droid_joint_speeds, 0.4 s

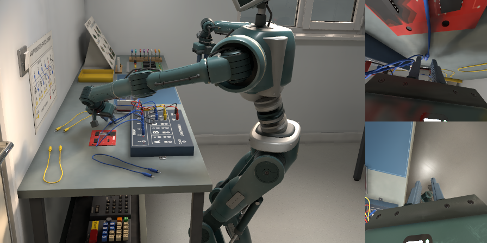R joints 110 86 -104 115 -95 90 -117, 387 -430 186, 13 -10 -99, -57 -82 1, 26. L joints 74 16 -100 35 -37 60 -90, 618 72 25, 3 -71 -70, 100 4 -1, 26. Torso joints 384. Base. Camera -238 1402 628, 34 -87 -36, -93 -38 4

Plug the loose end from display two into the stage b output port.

[0.00, 0.00, 0.00, 0.00, 0.00, 0.00, 0.00, 0.77, -0.05, -0.05, 0.02, -0.11, 0.01, 0.02, -0.06, 0.77, 0.000, 0.000, 0.000, 0.000]
